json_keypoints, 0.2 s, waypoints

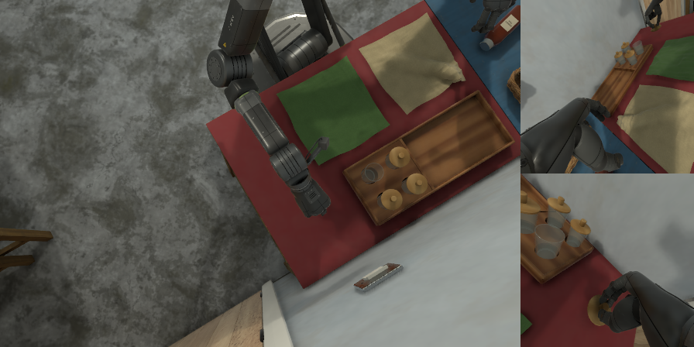R 458 -454 851, 0 0 -100, 100 1 0, 8, tips 15 35 124, 24 58 125, 6 59 125, -10 40 63, -22 39 57. L 374 183 978, 0 0 -100, -79 61 0, 68, tips 15 -6 124, 24 -88 125, 6 -88 125, -10 -40 67, -21 -39 60. Base. Camera 454 -646 2057, -12 11 -99, 66 75 0
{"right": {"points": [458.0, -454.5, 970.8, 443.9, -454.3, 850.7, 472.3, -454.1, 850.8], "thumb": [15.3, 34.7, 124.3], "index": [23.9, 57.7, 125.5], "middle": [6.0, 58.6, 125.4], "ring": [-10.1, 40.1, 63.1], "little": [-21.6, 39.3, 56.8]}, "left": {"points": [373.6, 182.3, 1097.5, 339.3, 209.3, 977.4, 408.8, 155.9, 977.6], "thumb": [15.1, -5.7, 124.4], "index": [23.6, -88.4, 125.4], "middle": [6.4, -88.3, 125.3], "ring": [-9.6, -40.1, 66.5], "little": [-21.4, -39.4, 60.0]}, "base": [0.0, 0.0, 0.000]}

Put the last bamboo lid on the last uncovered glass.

{"right": {"points": [470.3, -412.7, 997.6, 460.4, -412.7, 877.6, 480.4, -412.2, 877.6], "thumb": [16.2, 43.2, 121.8], "index": [22.8, 53.6, 123.5], "middle": [6.0, 54.0, 123.3], "ring": [-10.2, 40.2, 61.0], "little": [-20.6, 40.3, 55.3]}, "left": {"points": [373.8, 182.9, 1097.3, 339.3, 209.9, 977.2, 409.2, 156.2, 977.4], "thumb": [15.3, -5.4, 124.4], "index": [24.0, -88.7, 125.4], "middle": [6.1, -88.0, 125.3], "ring": [-9.8, -40.2, 66.2], "little": [-21.2, -39.4, 60.1]}, "base": [0.1, 0.0, 0.000]}
